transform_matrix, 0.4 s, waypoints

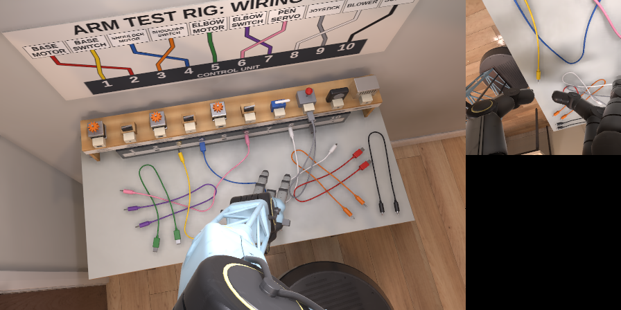R 463 202 115, 1 -22 -97, 89 -44 11, 30, tips 0 -28 158, 30 125 157, 0 25 160, -30 122 159. Base. Camera 362 338 1157, 28 -8 -96, -27 -96 0
matrix: 0.451 0.893 0.011 0.463 0.871 -0.437 -0.223 0.202 -0.194 0.110 -0.975 0.115; gripper: 0.030; thumb: 0.000 -0.028 0.158; index: 0.030 0.125 0.157; middle: 0.000 0.025 0.160; ring: -0.030 0.122 0.159
base: 0.000 0.000 0.000

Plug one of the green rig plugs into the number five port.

matrix: 0.451 0.892 0.003 0.461 0.871 -0.439 -0.221 0.201 -0.196 0.102 -0.975 0.040; ring: -0.030 0.125 0.156
